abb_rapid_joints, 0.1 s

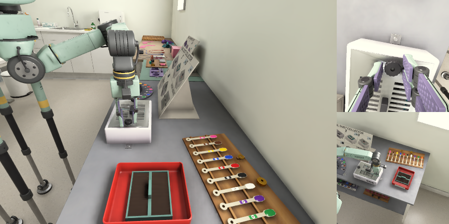R joints -43 109 83 111 70 89 0, 658 -122 97, 0 0 -100, -94 -35 0, 31. Torso joints 597. Base. Camera 827 -601 415, -5 86 -50, 99 9 5
MoveAbsJ [-42.6,108.9,83.5,111.0,70.1,89.1,0.3], vmax, fine, tool0;
g_MoveTo 31.2;
Set_torso [597.3];
Set_base [0.0,0.0,0.0];

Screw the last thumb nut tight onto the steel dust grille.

MoveAbsJ [-42.6,108.8,83.2,111.0,70.1,89.4,-25.8], vmax, fine, tool0;
Set_base [0.0,-0.1,0.0];
